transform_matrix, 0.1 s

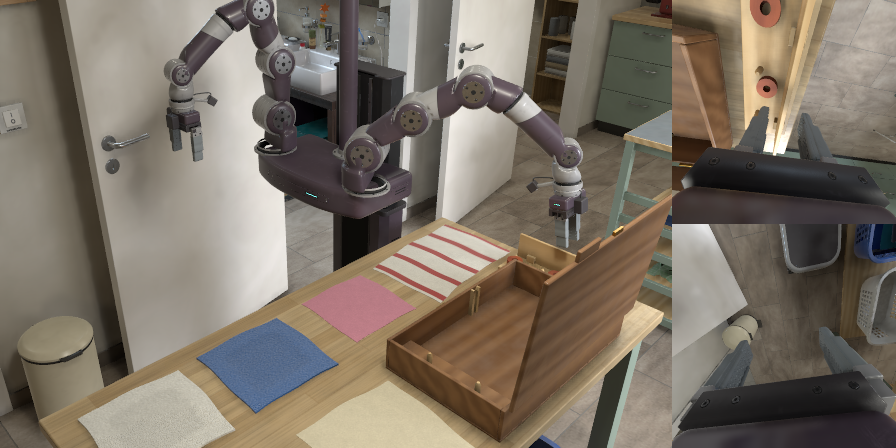R 325 -251 235, 0 0 -100, 0 100 0, 94. L -189 656 117, -1 18 -98, -100 1 1, 42. Base. Camera 1258 1303 953, -62 -63 -47, -72 70 0
right matrix: -1.000 0.000 0.000 0.325 0.000 1.000 -0.001 -0.251 0.000 -0.001 -1.000 0.235; gripper: 0.094
left matrix: -0.015 -1.000 -0.008 -0.189 -0.984 0.013 0.178 0.656 -0.178 0.011 -0.984 0.117; gripper: 0.042
base: 0.000 0.000 0.000

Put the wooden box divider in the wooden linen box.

right matrix: -1.000 0.000 -0.002 0.325 0.000 1.000 0.000 -0.251 0.002 0.000 -1.000 0.235
left matrix: -0.015 -1.000 -0.007 -0.189 -0.984 0.013 0.177 0.655 -0.177 0.010 -0.984 0.091; gripper: 0.034
base: 0.000 0.000 -0.001
